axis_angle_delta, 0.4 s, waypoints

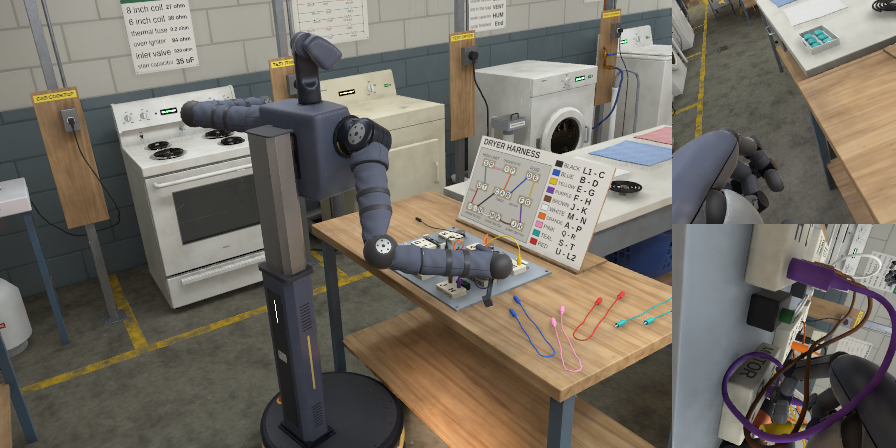R 299 -481 46, 88 13 -45, -14 99 0, 0, tips 15 35 107, 26 53 108, 7 46 62, -10 44 56, -22 42 51. L 319 432 271, -6 -33 -94, -99 17 0, 13, tips 17 -27 106, 18 -67 108, 6 -44 74, -10 -40 66, -21 -39 60. Base. Camera -1026 -1407 865, 58 72 -38, 75 -65 -8

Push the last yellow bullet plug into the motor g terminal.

right position: 0.0 -0.1 -0.4; thumb: 0.4 1.2 -0.6; index: -0.5 -0.9 -0.5; middle: 0.0 -0.1 0.0; ring: 0.0 0.0 0.0; little: 0.0 0.0 0.0
left position: 0.0 0.0 0.0; gripper: 1.3; thumb: 0.0 0.0 0.0; index: 0.0 0.0 0.0; middle: 0.0 0.0 0.0; ring: 0.0 0.0 -0.1; little: 0.1 0.0 -0.1
base: 0.0 0.0 0.0
